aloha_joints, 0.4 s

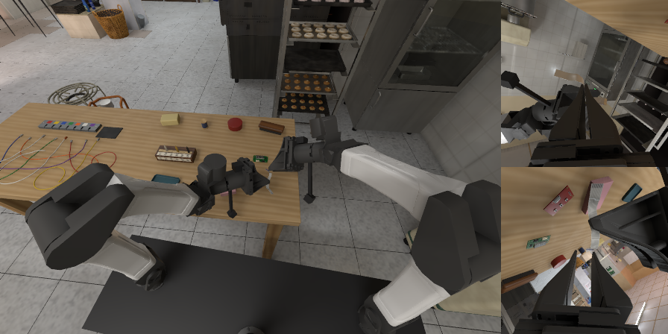R joints 26 14 103 17 54 23, 411 -1 137, 26 79 -56, -44 61 66, 20. L joints 31 0 148 -47 66 19, 371 16 114, 56 -81 -18, 71 58 -40, 2. Camera 27 12 648, 59 10 -80, 16 -99 0
[0.545, 0.001, 2.581, -0.817, 1.155, 0.337, 0.02, 0.454, 0.251, 1.799, 0.292, 0.934, 0.394, 0.27]

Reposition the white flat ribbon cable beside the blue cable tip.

[0.545, 0.001, 2.581, -0.817, 1.155, 0.337, 0.01, 0.452, 0.254, 1.804, 0.275, 0.902, 0.392, 0.27]
